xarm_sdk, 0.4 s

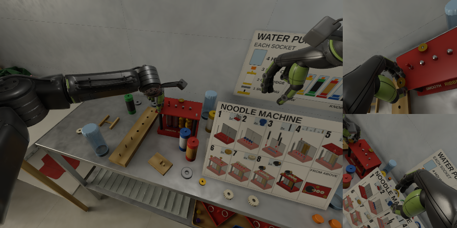R 423 -260 1181, 0 0 -100, 98 18 0, 34, tips 15 22 125, 24 72 126, 7 71 125, -10 40 66, -22 39 59. L 588 60 988, 0 0 -100, -100 0 0, 18, tips 15 -29 124, 24 -63 125, 6 -62 124, -10 -40 58, -21 -41 53. Base. Head 1 43. Camera 105 0 1404, 73 1 -69, 2 -100 0
right.set_servo_cartesian([422.8, -260.1, 1181.1, -180.0, 0.1, 100.2])
right.set_gripper_position(303)
right.move_thumb(15.0, 22.2, 124.8)
right.move_index(23.8, 71.6, 125.7)
right.move_middle(6.5, 71.3, 125.1)
right.move_ring(-10.0, 40.1, 65.8)
right.move_little(-21.5, 39.2, 59.5)
left.set_servo_cartesian([588.2, 60.3, 988.1, -179.9, 0.0, -90.1])
left.set_gripper_position(158)
left.move_thumb(15.0, -29.5, 123.9)
left.move_index(24.0, -62.9, 125.4)
left.move_middle(5.7, -61.9, 124.5)
left.move_ring(-9.5, -40.2, 58.3)
left.move_little(-21.4, -40.6, 52.8)
base.move(0.0, 0.0, 0.0)
head.move(1.1, 43.2)

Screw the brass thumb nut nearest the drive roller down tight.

right.set_servo_cartesian([423.0, -260.1, 1181.0, -179.9, 0.1, 100.2])
right.set_gripper_position(304)
right.move_thumb(15.1, 21.5, 124.6)
right.move_middle(6.2, 71.8, 125.1)
right.move_ring(-10.1, 40.4, 66.4)
right.move_little(-20.9, 38.6, 59.6)
left.set_servo_cartesian([589.3, 60.5, 988.1, -179.6, -0.5, -126.1])
left.set_gripper_position(26)
left.move_thumb(15.3, -41.2, 120.9)
left.move_index(23.2, -57.3, 123.9)
left.move_middle(5.7, -58.2, 123.2)
left.move_ring(-10.5, -41.6, 56.8)
left.move_little(-21.3, -41.2, 51.4)
